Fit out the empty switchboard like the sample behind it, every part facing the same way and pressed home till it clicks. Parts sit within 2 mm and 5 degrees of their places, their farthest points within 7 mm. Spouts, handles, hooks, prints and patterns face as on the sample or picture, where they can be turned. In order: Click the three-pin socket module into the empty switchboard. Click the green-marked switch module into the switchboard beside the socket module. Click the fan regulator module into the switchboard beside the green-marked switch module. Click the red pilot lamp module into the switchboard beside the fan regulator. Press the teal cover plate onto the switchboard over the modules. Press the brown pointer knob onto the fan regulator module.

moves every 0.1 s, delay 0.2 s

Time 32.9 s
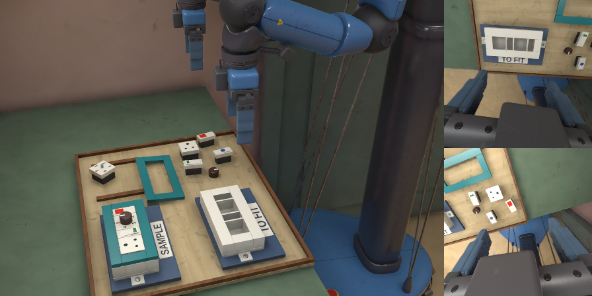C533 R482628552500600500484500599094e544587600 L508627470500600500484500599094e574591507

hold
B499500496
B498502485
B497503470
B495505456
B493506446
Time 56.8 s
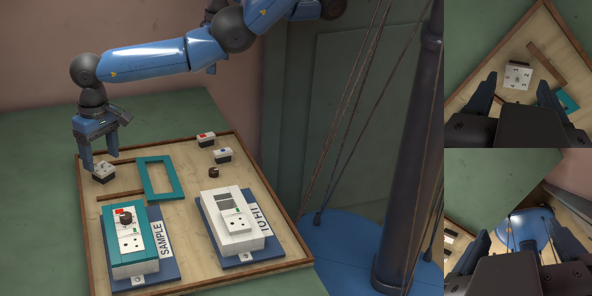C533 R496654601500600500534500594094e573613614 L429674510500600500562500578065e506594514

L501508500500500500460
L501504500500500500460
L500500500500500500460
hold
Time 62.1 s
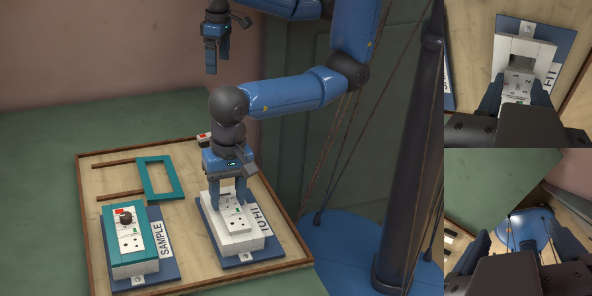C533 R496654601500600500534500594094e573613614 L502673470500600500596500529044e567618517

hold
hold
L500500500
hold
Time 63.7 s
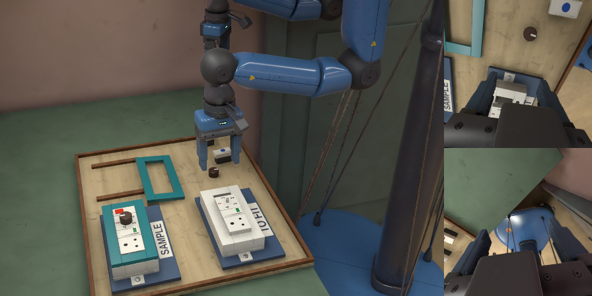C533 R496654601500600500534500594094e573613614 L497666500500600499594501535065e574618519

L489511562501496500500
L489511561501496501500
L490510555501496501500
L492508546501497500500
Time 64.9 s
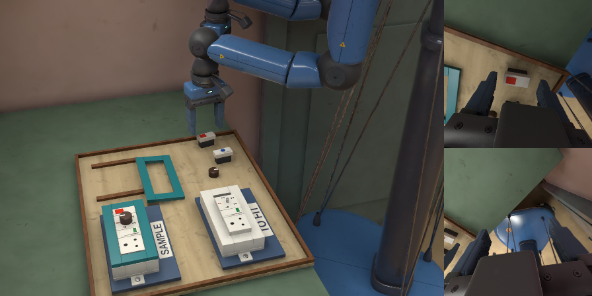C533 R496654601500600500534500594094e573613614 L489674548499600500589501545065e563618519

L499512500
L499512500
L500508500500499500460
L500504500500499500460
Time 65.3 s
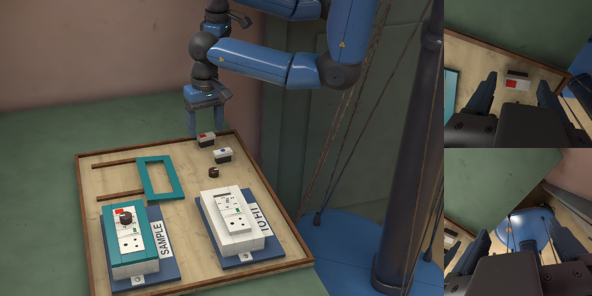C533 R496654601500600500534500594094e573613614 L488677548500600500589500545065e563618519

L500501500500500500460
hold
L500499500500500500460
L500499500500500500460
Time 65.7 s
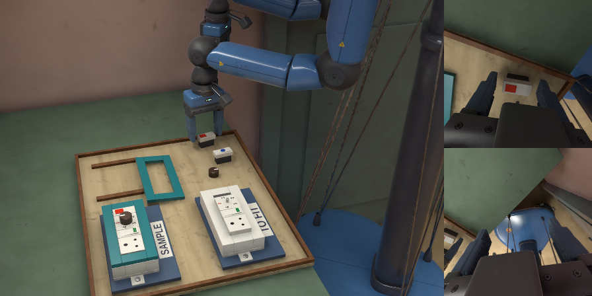C533 R496654601500600500534500594094e573613614 L488679548500600500589500545058e563618519

L500499500500500500490
L500496500500500500490
L501491499500500500490
L502480493
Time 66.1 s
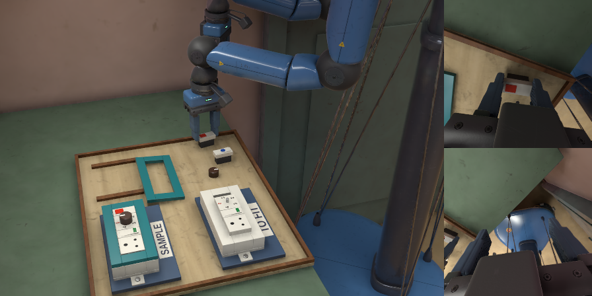C533 R496654601500600500534500594094e573613614 L488679548500600500589500545044e563618519

L503471485500501500500
L505469471500503500500
L507474457500504500500
L508484448500504500500
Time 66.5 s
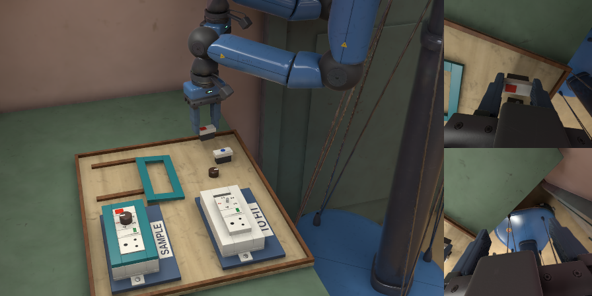C533 R496654601500600500534500594094e573613614 L489671544499600500589500545044e565618518

L509493445499504499500
L510499444499504499500
L509501443499504500500
L509501443499504500500
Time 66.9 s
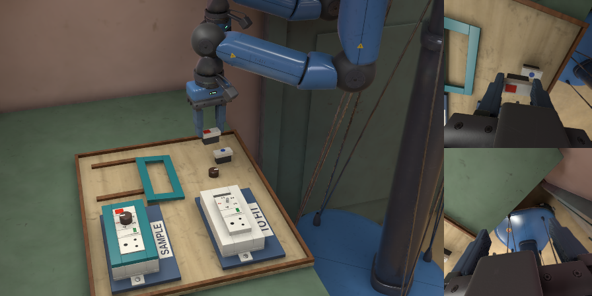C533 R496654601500600500534500594094e573613614 L492663523500600501592500539044e571618517

L509500443499504500500
L509501444499504500500
L508502447499504500500
L506505458499504500500
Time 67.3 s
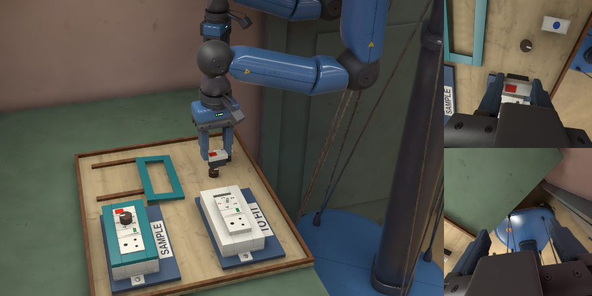C533 R496654601500600500534500594094e573613614 L496663499500600501594500533044e573618519

L504508471
L502508485499501500500
L501506495
L500503499
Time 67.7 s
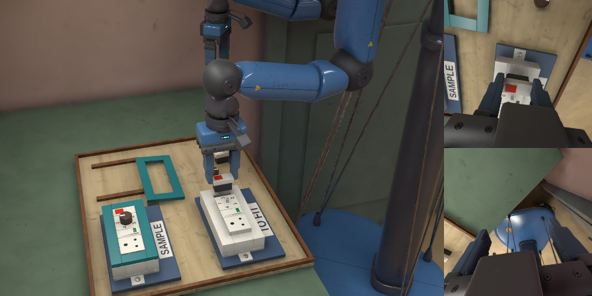C533 R496654601500600500534500594094e573613614 L499665480500600501596500529044e569618518

hold
hold
L500501500
L500503500
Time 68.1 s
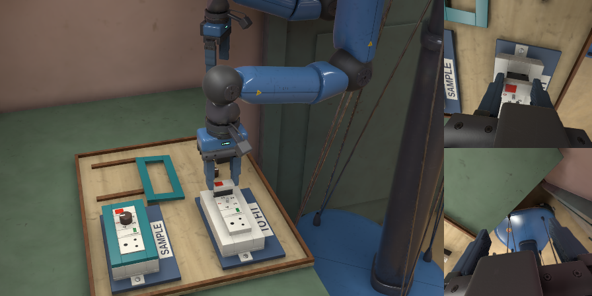C533 R496654601500600500534500594094e573613614 L499667479500600500596500528044e569618518

L500506500
L500508500
L500508500
L501508500
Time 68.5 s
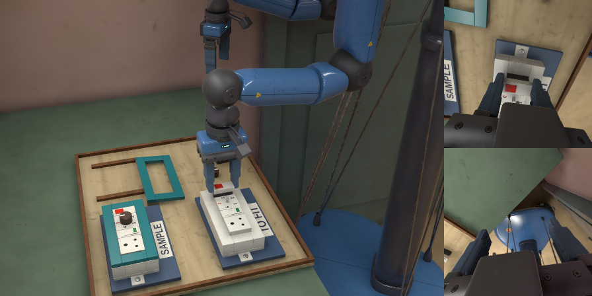C533 R496654601500600500534500594094e573613614 L499669479500600500596500528044e569618518

L501511500
L501513500
L500514500
L500515500
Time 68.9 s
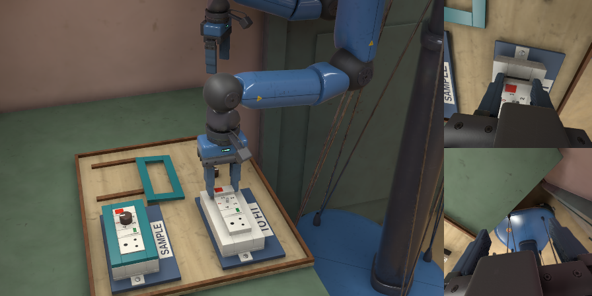C533 R496654601500600500534500594094e573613614 L499671479499600500596501528044e569618518

L501518500
L501521500
L501520500
hold
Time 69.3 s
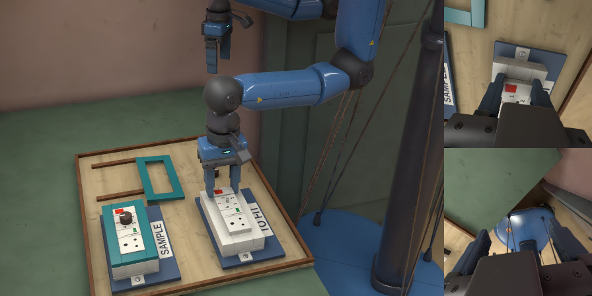C533 R497654601500600500534500594094e573613614 L499672479499600499596501528044e569618518

hold
hold
L501512500
L501507500
L501504500
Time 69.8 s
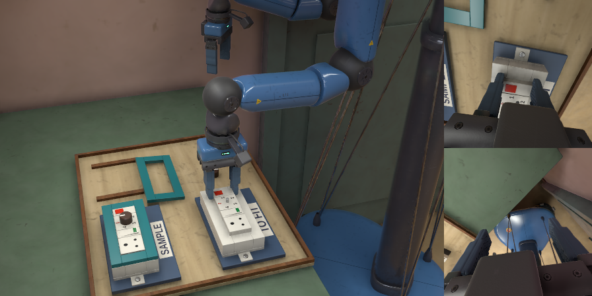C533 R497654601500600500534500594094e573613614 L499673479499600500596501528044e569618518

L501502500500500499510
hold
hold
hold
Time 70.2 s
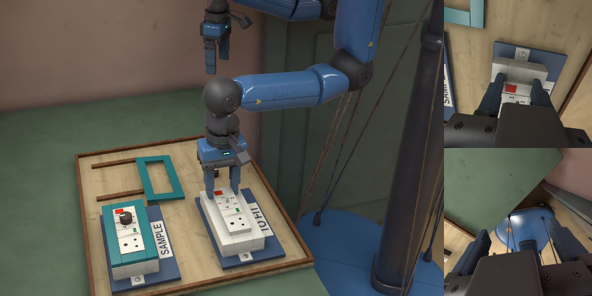C533 R496654601500600500534500594094e573613614 L499673479500600500596501528044e569618518

hold
hold
L500498500
L500495500
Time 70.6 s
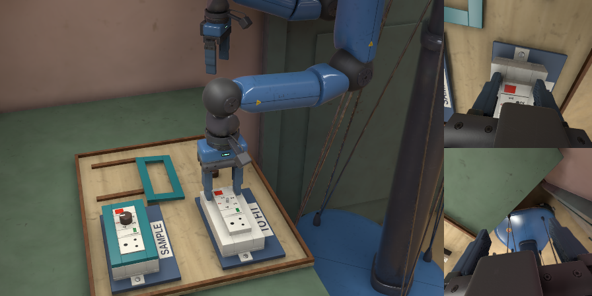C533 R496654601500600500534500594094e573613614 L499674479500600500596500528054e569618518

L499491501
L495485504500500501500
L489481508500500501540
L478485516500500501500
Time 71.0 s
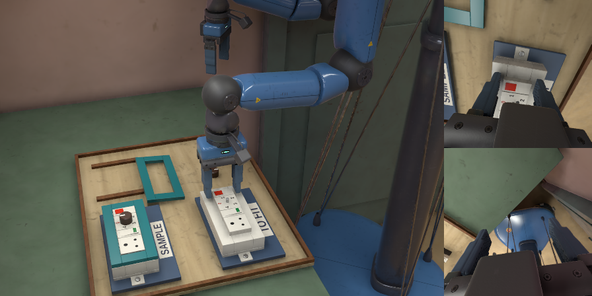C533 R496654601500600500534500594094e573613614 L499671479500600500596500528054e569618518

L468493524500500502500
L462501530499500503500
L459507532499500503500
L458515532500500503500
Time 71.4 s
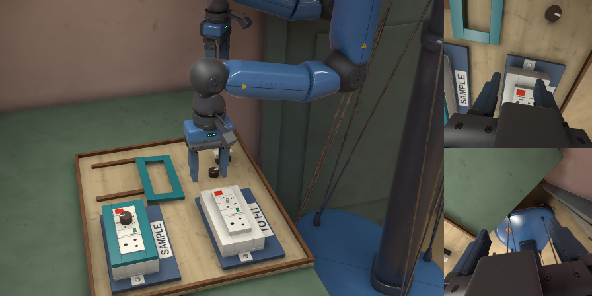C533 R496654601500600500534500594094e573613614 L492665484498600499596502528054e565618516

L458521532500500504500
L463524529
L469522524500500503500
L479515515
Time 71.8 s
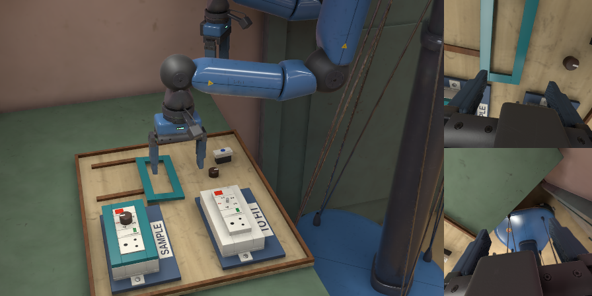C533 R496654601500600500534500594094e573613614 L472671500494600498596507528094e554617515

L490508507
L496503502
hold
L501500500
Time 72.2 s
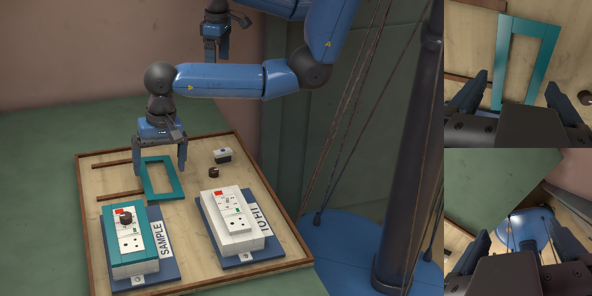C533 R496654601500600500534500594094e573613614 L462678507491600498595509528094e547616515

hold
L500501500
L500507500
L500512499500501501500
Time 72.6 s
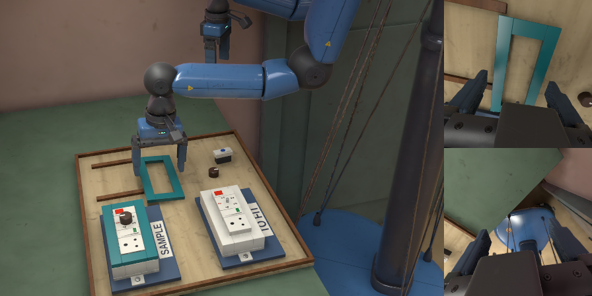C533 R496654601500600500534500594094e573613614 L462679508491600498595509528094e547616515

L501511499
L501508500500500500460
L500504500500500500460
L499500500500500500460
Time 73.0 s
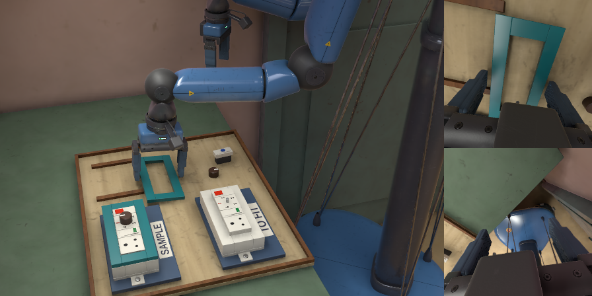C533 R496654601500600500534500594094e573613614 L462682507490599498596510528094e547616515

L500500500
L501500500500500500460
L501500500500500500490
L500499500500500500490
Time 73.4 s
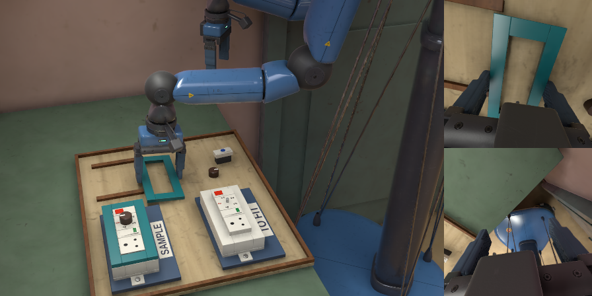C533 R496654601500600500534500594094e573613614 L462684508491600498596510528085e547616515

L500497500500500500490
L500493500
L503485498
L507476493
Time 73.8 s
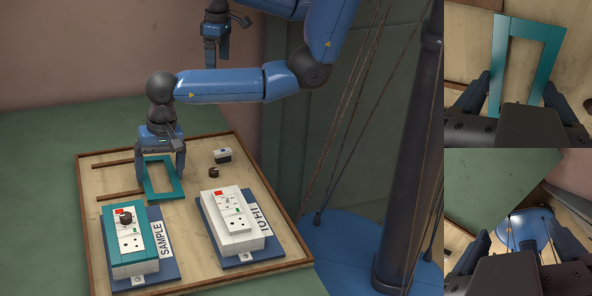C533 R496654601500600500534500594094e573613614 L462683508490600498596510528085e547616515

L515470484500500499500
L524467475500500498500
L532470467500500497500
L536475462500500497500
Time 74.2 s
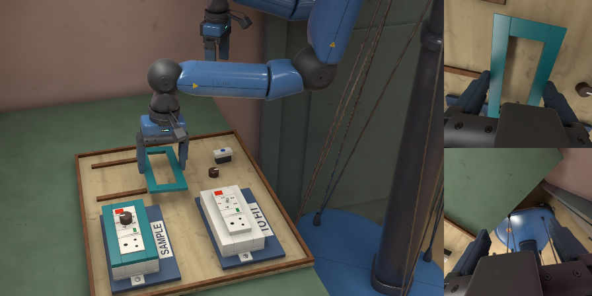C533 R496654601500600500534500594094e573613614 L465674504491600498596509528085e550617515

L537485461500500497500
L538493460501500497500
L538498460501500497500
L538500460500500497500
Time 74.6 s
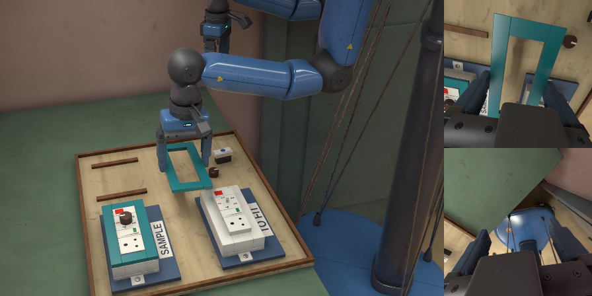C533 R496654601500600500534500594094e573613614 L480663488494600499596506528085e559618514

L536502462
L532504466500499497500
L523511476
L514517486
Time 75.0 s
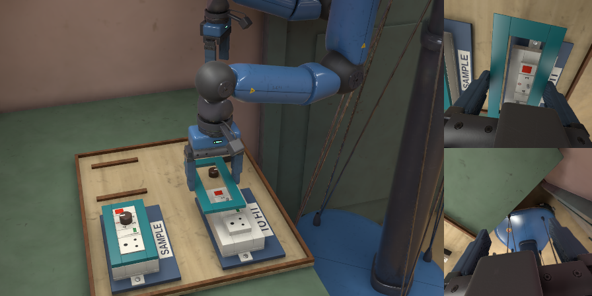C533 R496654601500600500534500594094e573613614 L497662471497600500596503528085e564618515

L507516494
L502511498
hold
L500501500
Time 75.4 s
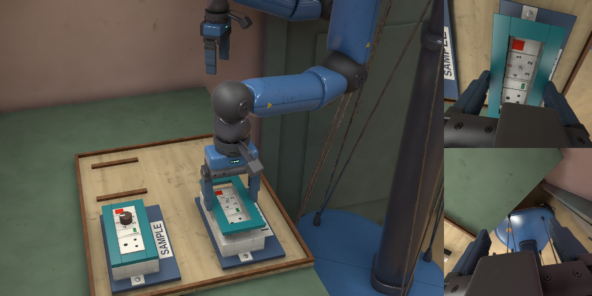C533 R496654601500600500534500594094e573613614 L504668464500600500596500528085e565618515

hold
hold
L500501500
L499503499501501500500
L499505499
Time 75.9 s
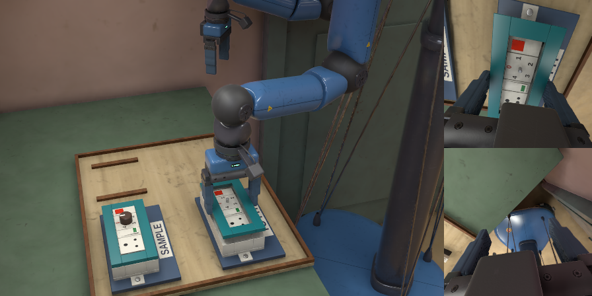C533 R496654601500600500534500594094e573613614 L504670464500600500596500528085e565618515

L500507500500500500500
L500508500
L500508500
L500508500
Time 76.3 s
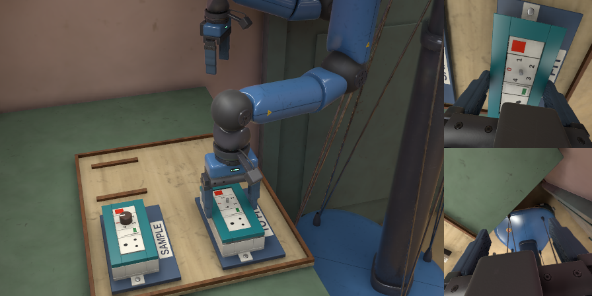C533 R496654601500600500534500594094e573613614 L504672464500600501596500528085e565618515

L500511500
L500514500
L500517500
L500518500
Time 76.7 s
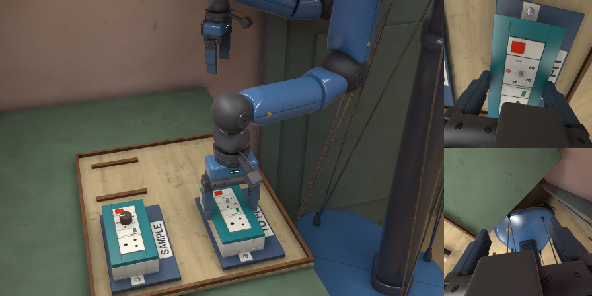C533 R497654601500600500534500594094e573613614 L504673464500600501596500528085e565618515

hold
hold
L500512500
L500507500
L500504500
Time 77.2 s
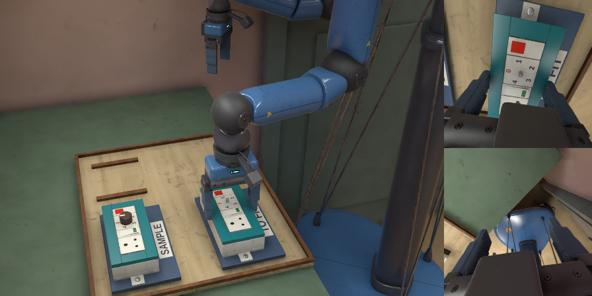C533 R497654602500600500534500594094e573613614 L504673464500600501596500528085e564618514

L500502500500500500510
hold
hold
hold
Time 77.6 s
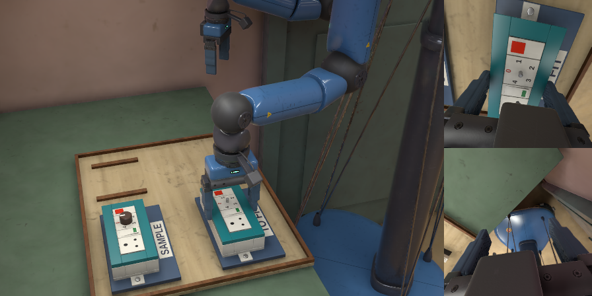C533 R496654601500600500534500594094e573613614 L504673464500600501596500528085e565618515

L500499499
L500495500
L500490501
L500484502
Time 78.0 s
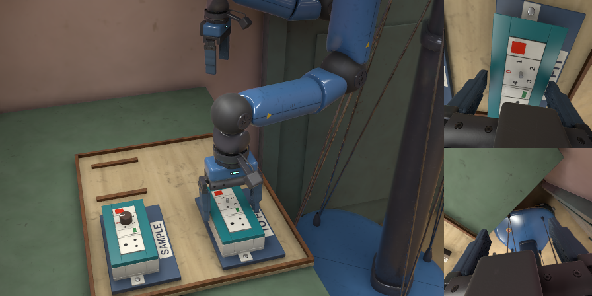C533 R496654601500600500534500594094e573613614 L504674464500600501596500528094e565618515

L499480506500500500460
L497484518500501500460
L494493532500501500460
L491501547500501500460
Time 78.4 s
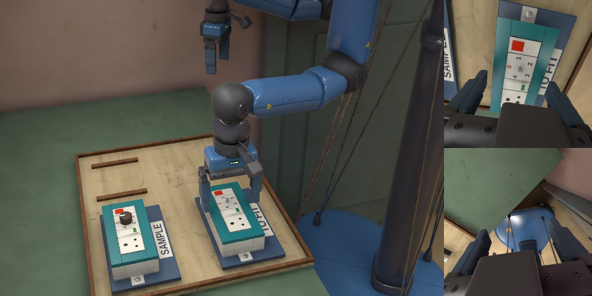C533 R496654601500600500534500594094e573613614 L504668465500600501596500528094e565618515

L490507558500502500468
L489515562500502500500
L488522562500502500500
L490525557
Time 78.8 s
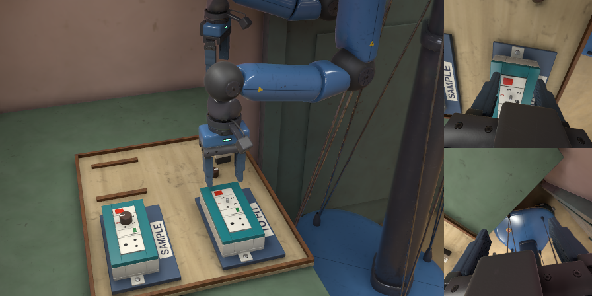C533 R496654601500600500534500594094e573613614 L500666481500600500597500526055e571618519

L491523547501501500500
L494516531
L497508516
L499503506
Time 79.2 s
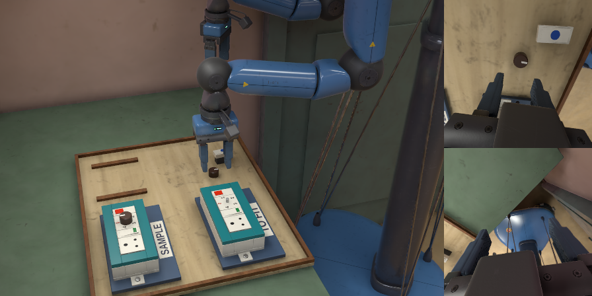C533 R496654601500600500534500594094e573613614 L496675507500600499597500524045e574618518

hold
hold
L499508500
L499515500500501501500
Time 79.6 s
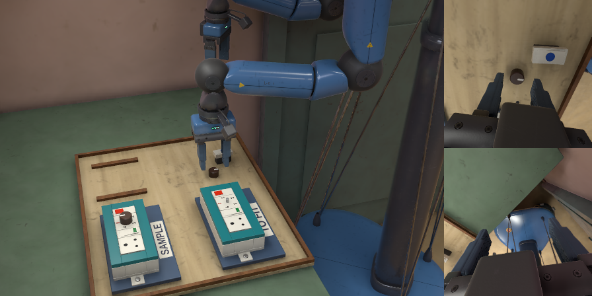C533 R496654601500600500534500594094e573613614 L495678513500600500597500523045e574618517

L500514500
L500509500500500500460
L500504500500500500460
L500501500500500500460
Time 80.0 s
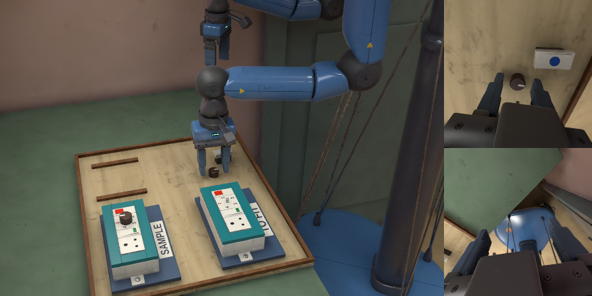C533 R496654601500600500534500594094e573613614 L494683513500600500597500522045e574618518

L500500500500500500460
hold
hold
L500499500
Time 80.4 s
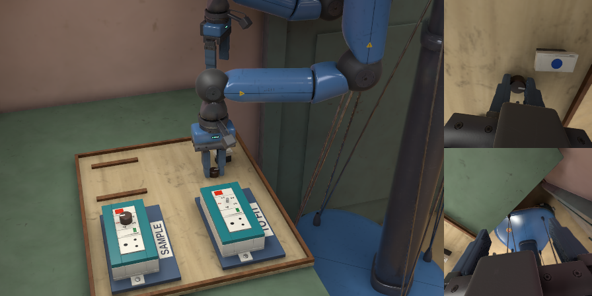C533 R496654601500600500534500594094e573613614 L494684513500600500597500523024e574618518

L500497500
L501494500500499500500
L501486497500494500500
L501477494500488500500
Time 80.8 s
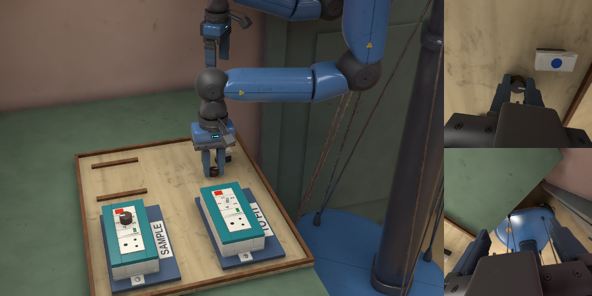C533 R496654601500600500534500594094e573613614 L494684513500600500597500523024e574618517

L502472488500476500500
L503471483500464500500
L504471480500457500500
L504474478500454499500
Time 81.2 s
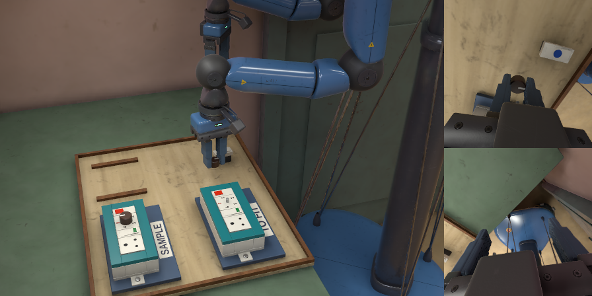C533 R496654601500600500534500594094e573613614 L495673509499600500587501549024e575618518

L504482477500453499500
L504490477500452500500
L504496478500452500500
L504498478500452500500
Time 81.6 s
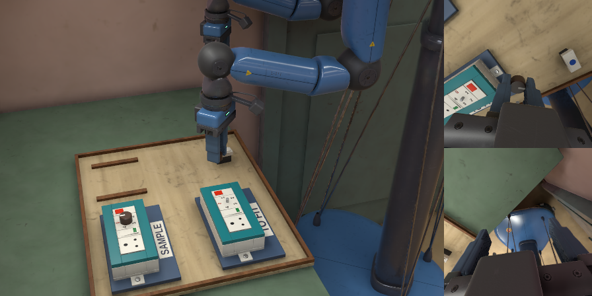C533 R496654601500600500534500594094e573613614 L497664499500600500535500594024e573618519

L504500478500452500500
L504500478500452500500
L504500477500453499500
L504500477500452499500
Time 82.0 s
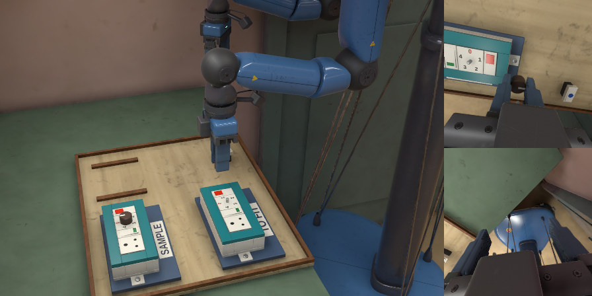C533 R496654601500600500534500594094e573613614 L498663490499600501463499593024e572618519

L504500478499452500500
L504500478499453500500
L504500478500453500500
L504500479500454500500
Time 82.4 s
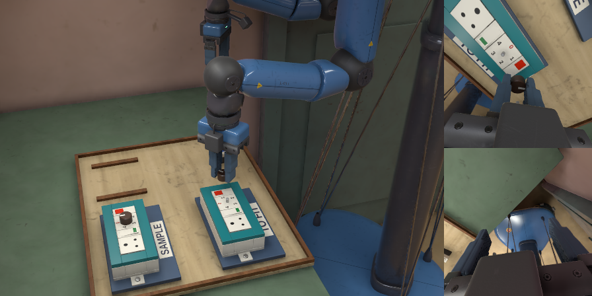C533 R496654601500600500534500594094e573613614 L500663480500600500410500544024e569618518

L503503482500461500500
L502507486500470500500
L501508492500483500500
L501506496499493500500
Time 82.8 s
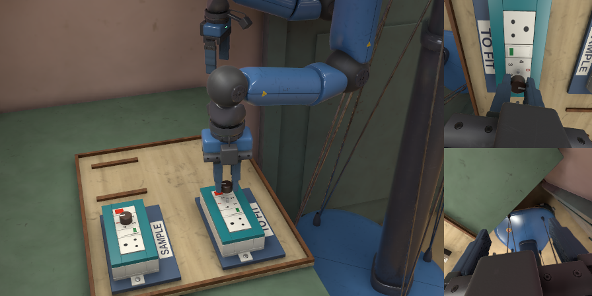C533 R496654601500600500534500594094e573613614 L502664471500600501402500483024e567618517

L501503499499498500500
hold
hold
hold
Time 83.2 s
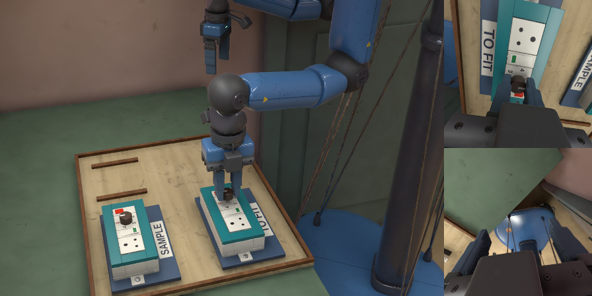C533 R496654601500600500534500594094e573613614 L502667469500600500404500472024e566618516

L500502501
L500504501500501499500
L500506500
L500506500500501500500
L500508500
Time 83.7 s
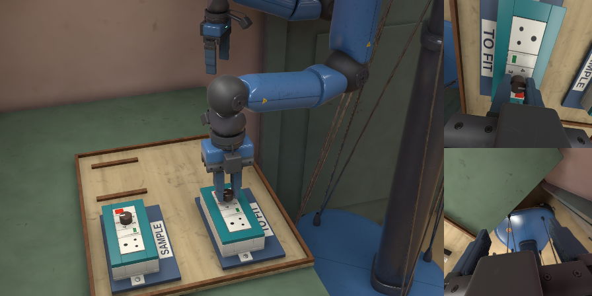C533 R496654601500600500534500594094e573613614 L502668470500600500404500473024e566618516

L500511500
L500510500
L500511500
L500514500
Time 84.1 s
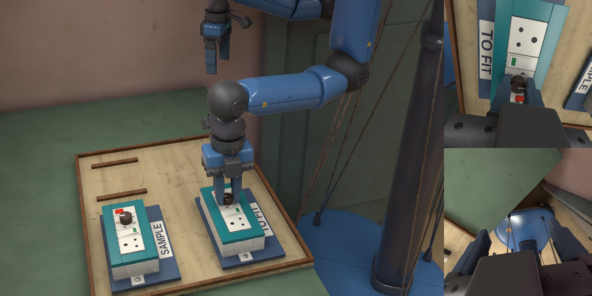C533 R496654601500600500534500594094e573613614 L502670469500600500404500473024e566618516

L500517500
L500518500
hold
hold
